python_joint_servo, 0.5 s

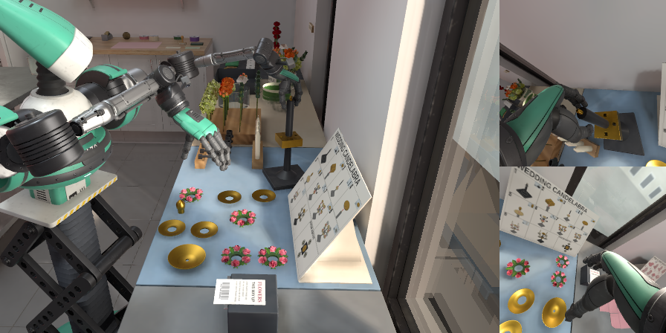R joints 114 20 -87 110 -106 93 -91, 427 49 294, 0 0 -100, 100 0 0, 96, tips 15 -12 123, 21 106 124, 4 106 125, -13 107 122, -28 104 102. L joints 117 73 -97 87 59 -91 70, 523 529 300, 3 2 -100, -49 -87 -4, 36, tips 15 -21 125, 24 -73 125, 7 -73 125, -10 -41 64, -22 -40 58. Torso joints 295. Base. Camera 835 -762 743, -30 84 -46, 94 34 1
right.servo_j([1.988, 0.351, -1.519, 1.916, -1.857, 1.616, -1.591])
right.gripper.move(0.096)
right.move_thumb(0.015, -0.012, 0.123)
right.move_index(0.021, 0.106, 0.124)
right.move_middle(0.004, 0.106, 0.125)
right.move_ring(-0.013, 0.107, 0.122)
right.move_little(-0.028, 0.104, 0.102)
left.servo_j([2.040, 1.273, -1.701, 1.519, 1.026, -1.590, 1.218])
left.gripper.move(0.036)
left.move_thumb(0.015, -0.021, 0.125)
left.move_index(0.024, -0.073, 0.125)
left.move_middle(0.007, -0.073, 0.125)
left.move_ring(-0.010, -0.041, 0.064)
left.move_little(-0.022, -0.040, 0.058)
torso.move(0.295)
base.move(0.000, 0.000, 0.000)

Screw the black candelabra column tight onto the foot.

right.servo_j([1.989, 0.351, -1.517, 1.917, -1.856, 1.618, -1.589])
left.servo_j([1.977, 0.892, -1.740, 1.017, 1.045, -2.016, 1.847])
left.move_ring(-0.010, -0.040, 0.065)
left.move_little(-0.021, -0.040, 0.058)
